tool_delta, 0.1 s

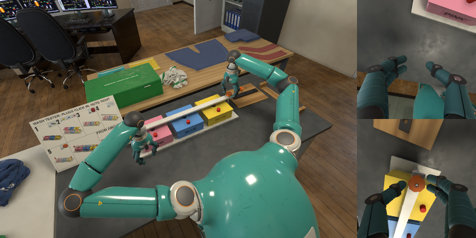R 250 705 891, 0 100 -1, 70 -1 -71, 42, tips 0 -30 145, 12 29 146, -12 29 147. L -200 689 451, 0 100 0, 81 0 59, 39, tips 0 29 146, 12 -28 147, -12 -28 147. Base. Camera 850, -6 71 70, 100 9 0

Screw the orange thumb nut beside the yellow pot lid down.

R500500500500500500501t500500500i500500500m500500500 L500500500500500500501t500500500i500500500m500500500 B500500500
